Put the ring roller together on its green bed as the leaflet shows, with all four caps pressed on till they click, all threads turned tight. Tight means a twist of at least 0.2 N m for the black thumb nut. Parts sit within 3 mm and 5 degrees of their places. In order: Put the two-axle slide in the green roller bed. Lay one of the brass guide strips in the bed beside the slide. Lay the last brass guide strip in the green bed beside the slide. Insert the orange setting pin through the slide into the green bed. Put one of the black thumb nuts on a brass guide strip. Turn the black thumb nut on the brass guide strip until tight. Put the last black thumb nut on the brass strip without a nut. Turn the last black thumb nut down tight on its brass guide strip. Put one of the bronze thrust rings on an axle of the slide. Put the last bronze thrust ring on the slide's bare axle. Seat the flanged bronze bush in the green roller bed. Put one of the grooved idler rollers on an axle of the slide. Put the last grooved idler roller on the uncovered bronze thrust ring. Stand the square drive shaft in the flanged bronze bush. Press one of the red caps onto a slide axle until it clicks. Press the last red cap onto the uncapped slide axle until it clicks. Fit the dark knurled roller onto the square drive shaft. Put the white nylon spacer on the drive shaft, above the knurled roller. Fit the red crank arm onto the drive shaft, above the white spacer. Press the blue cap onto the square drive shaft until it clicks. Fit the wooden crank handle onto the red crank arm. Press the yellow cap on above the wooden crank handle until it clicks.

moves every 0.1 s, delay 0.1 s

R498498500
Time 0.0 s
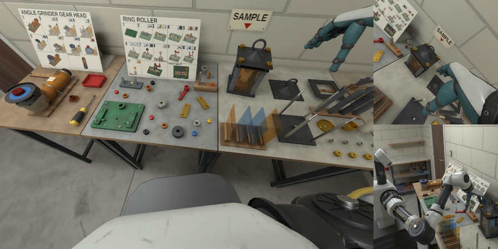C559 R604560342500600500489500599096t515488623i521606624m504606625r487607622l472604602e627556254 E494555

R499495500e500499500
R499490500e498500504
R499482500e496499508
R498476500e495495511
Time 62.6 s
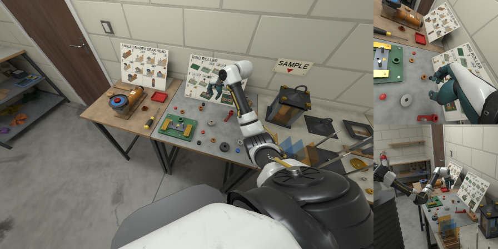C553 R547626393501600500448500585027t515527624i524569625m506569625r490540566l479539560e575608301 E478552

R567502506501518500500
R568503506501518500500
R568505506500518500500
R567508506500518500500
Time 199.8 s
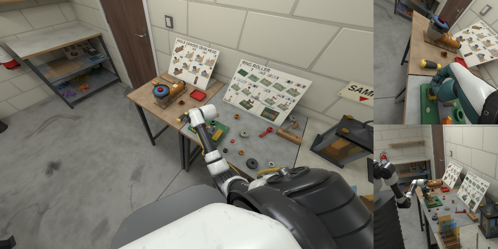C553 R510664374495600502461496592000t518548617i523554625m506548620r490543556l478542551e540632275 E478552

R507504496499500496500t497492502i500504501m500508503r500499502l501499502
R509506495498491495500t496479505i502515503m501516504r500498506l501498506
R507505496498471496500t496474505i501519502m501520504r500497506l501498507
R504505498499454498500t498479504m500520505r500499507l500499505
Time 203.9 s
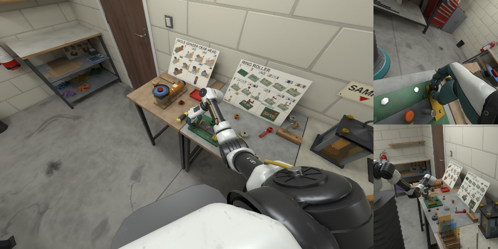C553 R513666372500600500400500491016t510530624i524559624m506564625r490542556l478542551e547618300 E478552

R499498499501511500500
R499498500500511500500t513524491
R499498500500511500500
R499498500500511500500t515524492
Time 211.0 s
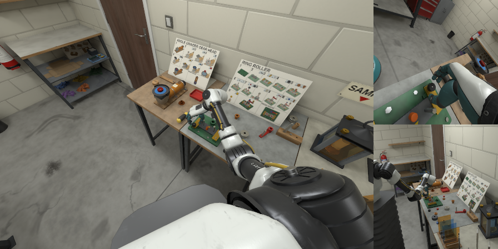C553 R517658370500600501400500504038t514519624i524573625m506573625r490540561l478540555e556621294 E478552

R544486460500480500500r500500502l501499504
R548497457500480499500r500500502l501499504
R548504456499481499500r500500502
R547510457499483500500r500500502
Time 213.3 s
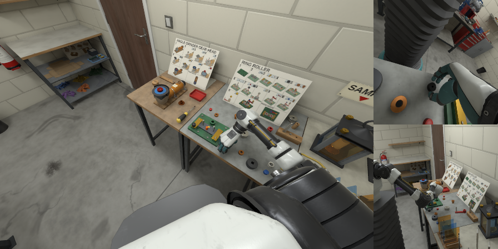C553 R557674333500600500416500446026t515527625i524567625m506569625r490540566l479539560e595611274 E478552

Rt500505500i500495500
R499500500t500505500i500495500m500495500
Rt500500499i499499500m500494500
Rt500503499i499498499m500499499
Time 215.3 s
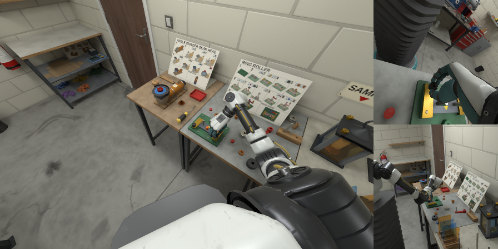C553 R544661350500600501416501446018t515531624i524564626m507564625r490542556l478541551e578616289 E478552

Rr500502499
R499499499
R500501499499501499500
R500503498
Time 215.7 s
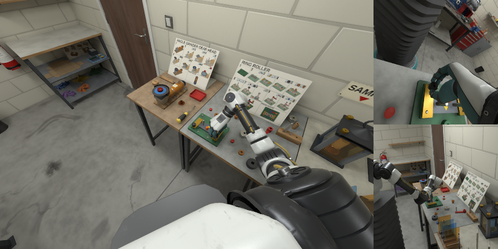C553 R544661350501600500416501446018t515531624i524564626m507564625r490543556l478541551e578616289 E478552

R499504498500500499500
R499504499
R499504499
R499505499
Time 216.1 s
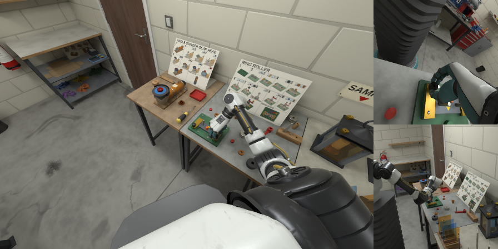C553 R544663350502600500416501446018t515531624i524564626m507564625r490543556l478541551e577617288 E478552

R500505499
R500503499
hold
R500499499t502514496i498491497m499493497
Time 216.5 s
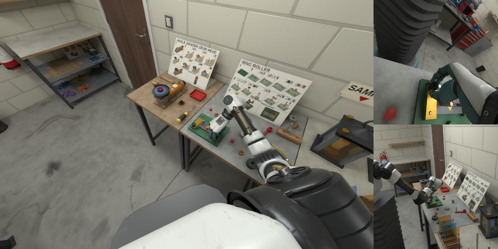C553 R544665350502600500416501446018t514531624i524564625m506564625r490543556l478541551e576618288 E478552

Rt503515495m499492497
Rt503516495
R500499500500504500500t503521493i498489496m500490496
R500499499501519500500t504523492i498487496m500489496
R499499499502535501500
R500499499502544501500t503523492
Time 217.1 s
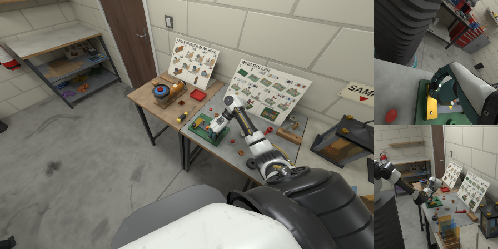C553 R545665349502600500408502460017t515531624i524564625m506563625r490543556l478541551e584616283 E478552

R500499499501546501500
R499499499501544501500
R499499500501540501500
R499499500501532501500
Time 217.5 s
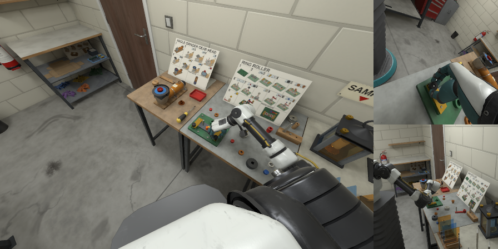C553 R544665350501600501402501520017t515531624i524564625m507563625r490543556l478541551e597611272 E478552

R498499500501523500500
R498499500500513500500
hold
hold
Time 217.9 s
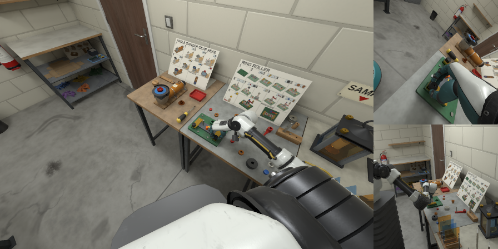C552 R544665350500600501411500546017t515531624i524563625m507563625r490543556l478541551e599611268 E478552

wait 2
Rt502517495i498491497m499492497
Rt501505499i500497499m500498499
Rt500499500i500501500m500501500
Rt500497500i500504500m500504500
Rt500495500i500505500m500505500r500500501
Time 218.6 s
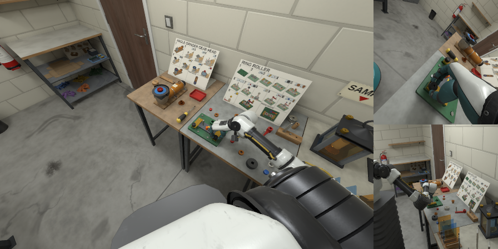C553 R544665350501600501411500546022t514528625i524565625m506565625r490543556l478541551e599611268 E478552

Rt500494500i500506500m500506500r500499502l501498503
Ri500503500m500503500r500498506l501498505
Rt501498500i499501500r500499503
R499499500500498500500r500499506
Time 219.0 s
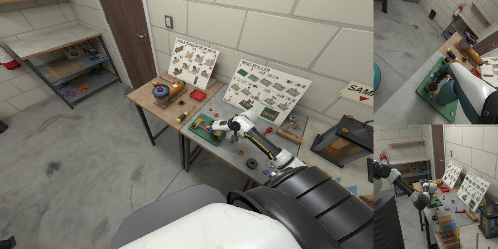C553 R544665350501600501411500546032t515523625i524570625m506570625r490542560l479539555e599611268 E478552

R499499500500491500500r500499505l500500502
R498499497500485500500
R495499489500488500500t500501500l500500502
R495499482500494500500r500500501
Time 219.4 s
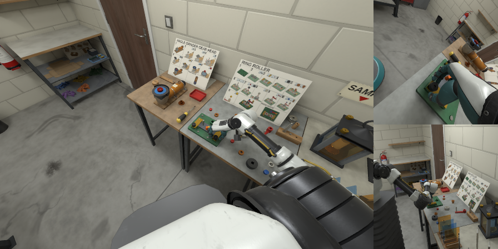C553 R544665348500600501406500533032t515523625i523570625m506570625r490541565l478539558e598611269 E478552

R505499484l500500502
R516499493
R517499506
R513500515
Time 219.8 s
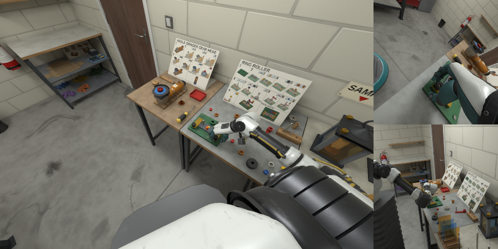C552 R547665345500600501405499531036t515524625i523570625m508579627r490541566l478539559e605604269 E478552

R510500521m498489498l501500500
R506500522m498484497
R498500520i498494499m499484496
R488500510i497488499m500492498
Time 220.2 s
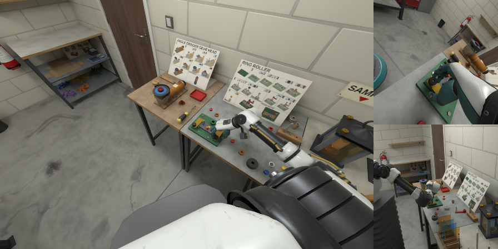C553 R549665352500600501405500531033t515524625i525577626m506567624r490541566l479539559e600608273 E478552

R481500487i498489499m500502501
R484498468i499494499m500505502
R499498471i501500500
R513498487i501503500
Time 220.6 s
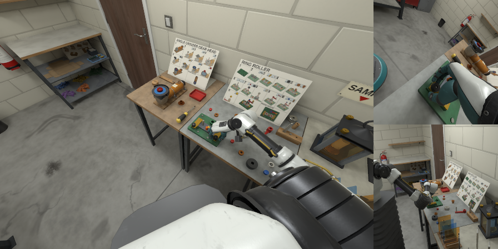C553 R544665345501600501405500532029t515524625i523567625m506570626r490541566l479539559e602608268 E478552

R516499505
R514500516m500495498
R510500522m499489497
R507500522m498485496
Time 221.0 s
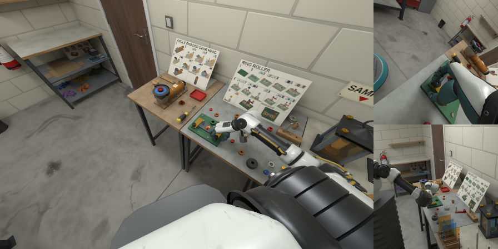C552 R549665350499600501405499531038t515524625i526578626m507576626r490541566l479539559e604605271 E478552

R498500520m499485496
R488500510i497489499m500492498
R482500487i497489499m500501501
R484498469m500504502
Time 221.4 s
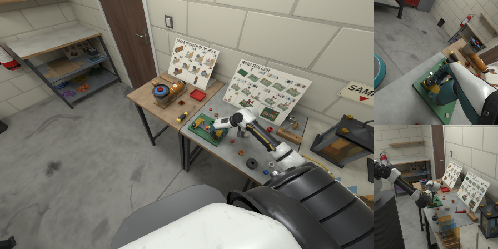C553 R545666351500600500405500532028t515524625i523568625m506565624r490541566l479539559e597611271 E478552

R499498471i500501500m500505502
R513498488
R517499505
R514500516i501501500
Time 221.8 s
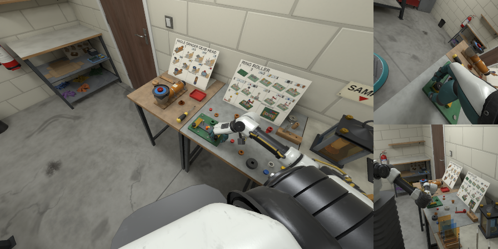C552 R547665345500600501405500531035t515524625i523569625m507579627r490541566l479539559e605604269 E478552

R510500522m499489497
R507501523m498485496
R498500520m499484496
R488500510i497489499
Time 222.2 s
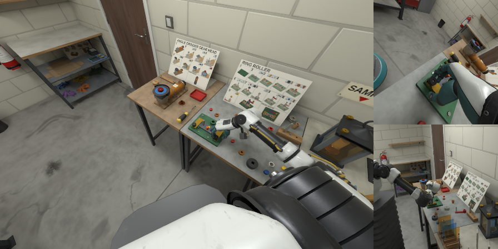C553 R549665352500600501405500531033t515524625i525577626m506567624r490541566l479539559e600608273 E478552

R482500487i497489499m500501501
R485498469i498494499m500504502
R500498471i500501500m500504501
R513498488m500502500
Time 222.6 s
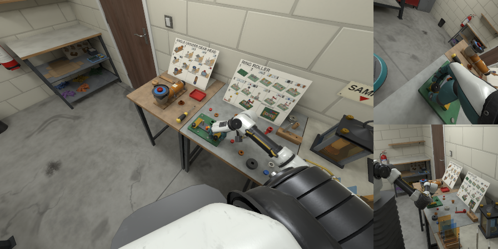C553 R544665345500600501405500532030t515524625i523567625m506570626r490541566l479539559e602608268 E478552

R516499506
R513500516m500495499
R510500522m499490498
R507500522m499485497
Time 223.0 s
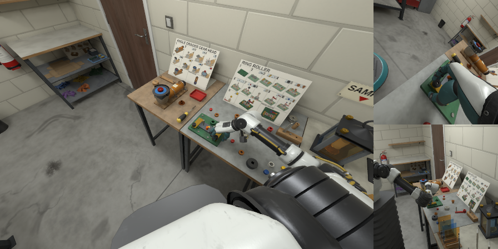C552 R548665348499600501405499531038t515524625i525575626m507580627r490541566l479539559e604605271 E478552

R498500520m499485497
R488500511i498489499
R482500488i498490499m500501501
R485498469i499495499m500504501
